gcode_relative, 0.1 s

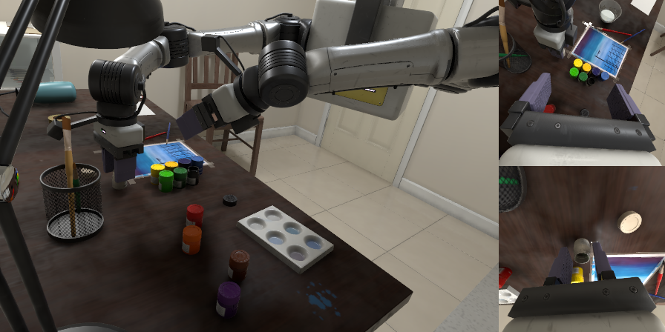R 649 -258 39, 0 0 -100, -20 -98 0, 36. L 576 -111 170, 1 -76 -64, -100 -1 0, 94. Base. Camera 1026 229 363, -80 -42 -43, -52 84 15

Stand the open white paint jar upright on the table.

T1 G91 G1 X0.0 Y0.0 Z0.0 A0.0 B0.0 C0.0 S39.6
